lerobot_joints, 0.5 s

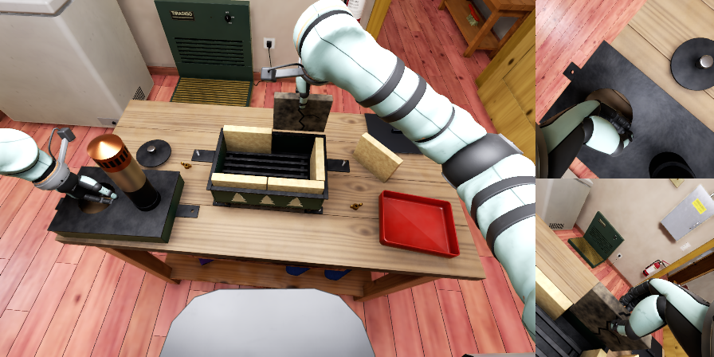R joints 64 30 -40 106 81 -134 113, 528 -75 242, 0 0 -100, 100 -9 0, 14, tips 13 26 104, 20 52 105, 5 52 105. L joints 62 87 -91 96 132 -57 105, 398 367 60, -9 -83 -55, -4 -55 84, 0, tips 14 -41 99, 21 -51 107, 7 -50 108. Torso joints 267. Base. Camera 119 2 599, 52 -1 -85, -1 -100 0
{"right_j1.pos": 64.1, "right_j2.pos": 30.3, "right_j3.pos": -39.6, "right_j4.pos": 105.8, "right_j5.pos": 81.5, "right_j6.pos": -134.0, "right_j7.pos": 113.3, "right_grip.pos": 17, "right_thumb_x.pos": 12.8, "right_thumb_y.pos": 25.5, "right_thumb_z.pos": 104.4, "right_index_x.pos": 20.4, "right_index_y.pos": 51.6, "right_index_z.pos": 105.3, "right_middle_x.pos": 5.0, "right_middle_y.pos": 52.2, "right_middle_z.pos": 105.1, "left_j1.pos": 61.7, "left_j2.pos": 86.8, "left_j3.pos": -91.2, "left_j4.pos": 95.9, "left_j5.pos": 132.3, "left_j6.pos": -56.8, "left_j7.pos": 105.2, "left_grip.pos": 0, "left_thumb_x.pos": 14.4, "left_thumb_y.pos": -41.5, "left_thumb_z.pos": 99.4, "left_index_x.pos": 20.5, "left_index_y.pos": -51.1, "left_index_z.pos": 106.6, "left_middle_x.pos": 6.6, "left_middle_y.pos": -49.9, "left_middle_z.pos": 108.1, "t1.pos": 267.4, "forward.pos": 0.0, "left.pos": 0.0, "turn_left.pos": 0.0}

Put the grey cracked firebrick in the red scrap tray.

{"right_j1.pos": 62.8, "right_j2.pos": 34.2, "right_j3.pos": -37.4, "right_j4.pos": 110.0, "right_j5.pos": 85.8, "right_j6.pos": -134.2, "right_j7.pos": 110.0, "right_grip.pos": 0, "right_thumb_x.pos": 14.9, "right_thumb_y.pos": 44.3, "right_thumb_z.pos": 97.8, "right_index_x.pos": 18.6, "right_index_y.pos": 41.5, "right_index_z.pos": 101.6, "right_middle_x.pos": 4.5, "right_middle_y.pos": 44.1, "right_middle_z.pos": 101.7, "left_j1.pos": 61.8, "left_j2.pos": 87.1, "left_j3.pos": -91.3, "left_j4.pos": 96.4, "left_j5.pos": 132.1, "left_j6.pos": -56.8, "left_j7.pos": 105.6, "left_grip.pos": 1, "left_thumb_x.pos": 15.3, "left_thumb_y.pos": -46.3, "left_thumb_z.pos": 97.7, "left_index_x.pos": 18.7, "left_index_y.pos": -40.4, "left_index_z.pos": 103.5, "left_middle_x.pos": 5.4, "left_middle_y.pos": -40.8, "left_middle_z.pos": 103.9, "t1.pos": 267.7, "forward.pos": 0.0, "left.pos": 0.0, "turn_left.pos": 0.0}
